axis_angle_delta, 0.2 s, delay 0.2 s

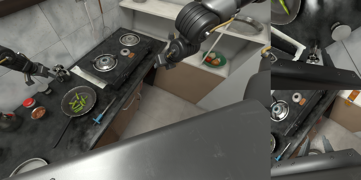R 468 -265 275, 50 1 -87, 1 -100 0, 40. L 702 385 140, 33 -11 -94, 32 95 0, 40. Base. Head -17 58. Camera 115 -20 680, 51 -16 -85, -29 -96 0

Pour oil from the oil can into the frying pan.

right position: 0.1 0.0 0.0
left position: 2.5 -0.6 -6.8; rotation: -0.03 0.04 -1.00 0.7
base: 0.0 0.0 0.0
